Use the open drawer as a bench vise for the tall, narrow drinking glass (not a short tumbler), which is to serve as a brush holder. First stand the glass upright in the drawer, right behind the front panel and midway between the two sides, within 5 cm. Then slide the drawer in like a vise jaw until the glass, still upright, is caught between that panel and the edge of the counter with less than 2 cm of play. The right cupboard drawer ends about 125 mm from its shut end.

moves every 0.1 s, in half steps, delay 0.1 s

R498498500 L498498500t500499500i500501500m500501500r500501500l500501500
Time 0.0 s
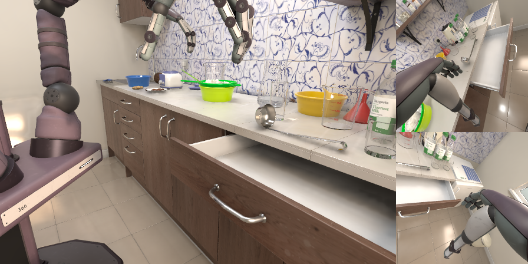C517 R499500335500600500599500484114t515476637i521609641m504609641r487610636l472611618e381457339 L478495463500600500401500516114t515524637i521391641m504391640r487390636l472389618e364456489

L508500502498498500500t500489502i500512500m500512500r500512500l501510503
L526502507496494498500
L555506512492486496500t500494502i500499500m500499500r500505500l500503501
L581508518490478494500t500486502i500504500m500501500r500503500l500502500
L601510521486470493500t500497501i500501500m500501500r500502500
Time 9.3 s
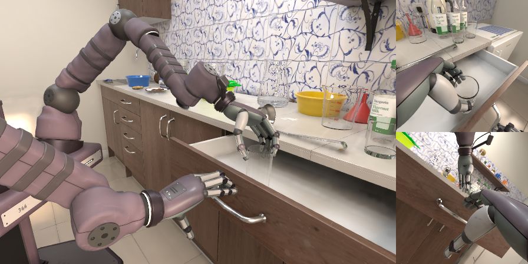C517 R508585361556573539560432542114t515476637i521609641m504610641r487610636l472611618e403498300 L540561384515583446404500474055t516491640i521420641m503422640r488427636l473425621e439477463

hold
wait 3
R498496502 L498496502
L498496504
hold
hold
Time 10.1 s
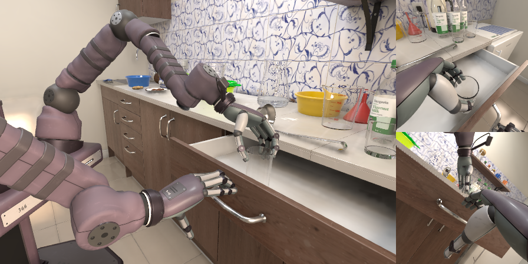C517 R508585362556573539560432542114t515476637i521609641m504610641r487610636l472611618e403497300 L540561385515583446403500474055t516491640i521420641m503422640r488427636l473425621e440477463

hold
hold
L496500500
L494502498
L492506496
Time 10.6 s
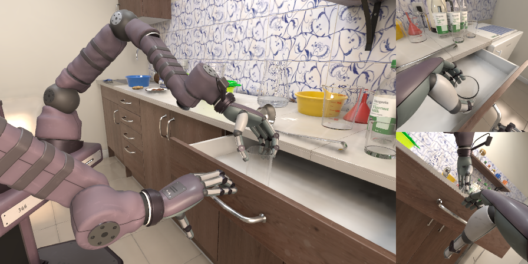C517 R508585362556573539560432542114t515476637i521609641m504610641r487610636l472611618e403497300 L540561384515583446403500474055t516491640i521420641m503422640r488427636l473425621e440477463

L492506498
L494506500
L496508502
L498508502
L498508502
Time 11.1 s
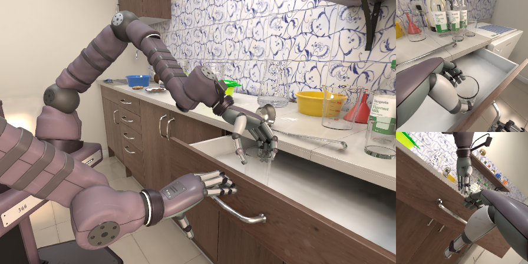C517 R508585362556573539560432542114t515476637i521609641m504610641r487610636l472611618e403497300 L539563384515582445403500474055t516491640i521420641m504422640r488427636l473425621e441478464

L498496502
hold
hold
hold
hold
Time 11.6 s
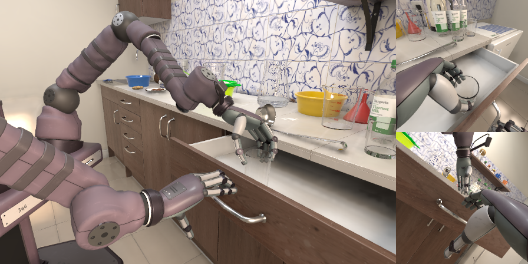C517 R508585362556573539560432542114t515476637i521609641m504610641r487610636l472611618e403497300 L539563384515583445403500474055t517491640i522420641m504422640r488427636l473425621e441478464

hold
L498498502t500481498i499513498m501506499
Lt500498500i500501500m500501500
Lt500502500i500498500m500498500r500498500l500498500
Lt500503500i500496500m500496500r500495500l500495500
Lt500510500i500491500m500491500r500487500l500487500
Lt499513499i500491500m500492500r500487500l500488500
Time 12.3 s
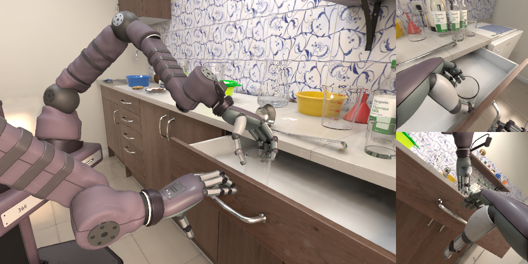C517 R508585362556573539560432542114t515476637i521609641m504610641r487610636l472611618e403497300 L539563384515583445403500474062t516495640i522417641m504418641r488423636l473421621e441478464

Lt499508500i500497500m500496500l500492500
Lt499501500
R502498504 L498490500i499502500
R513498511 L498476500
R523498519 L498452500
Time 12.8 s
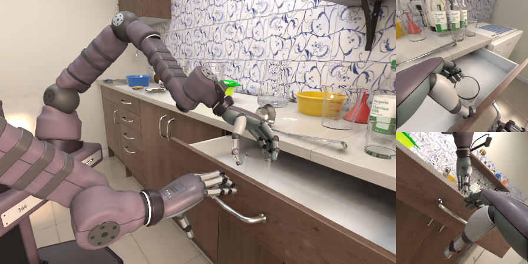C517 R508585362556573539560432542114t515476637i521609641m504610641r487610636l472611618e403498300 L539562384515583445403500474077t515504640i521412641m504412641r488412636l473410621e440477463

R529498523 L496426504
R529498523 L488406509
R525498521 L475390517
R527496521 L463392526
R529498523 L455404532
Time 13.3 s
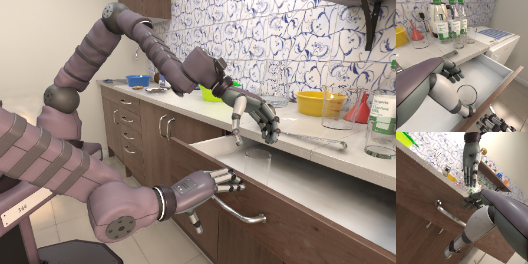C517 R514585366555573539560432542114t515476637i521609641m504610641r487610636l472611618e408499302 L537545385515582445404500474077t515504640i521412641m504412641r488412636l473410621e430468464

R537498530 L455424530
R550500538 L463446528
R560500545i500504499m500502500 L475466519
R568500551i500505499 L486480511
R573500555
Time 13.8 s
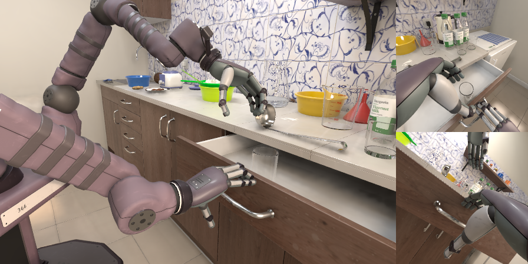C517 R523585372556573540559431542114t515475637i521607641m504609641r487610636l472611618e416503307 L530532391515582445404500474077t515504640i521412641m504412641r488412636l473410621e422463469

R572498553i500505499m500502500 L496496502
R564498549
R554498542i500505499
R544498534i499505499
R531496525
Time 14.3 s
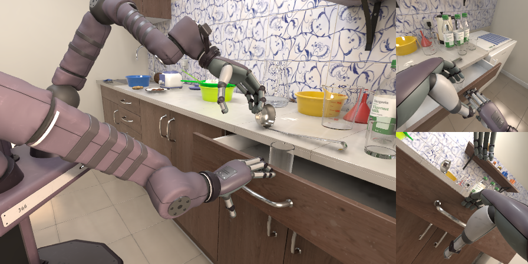C517 R536585382555573540560432542114t515475637i521609641m504610641r487610636l472611618e426508314 L529531391515583445404500474077t515504640i521412641m504412641r488412636l473410621e422463469

R521496517m500499500
Ri500504499m500499500
hold
hold
hold
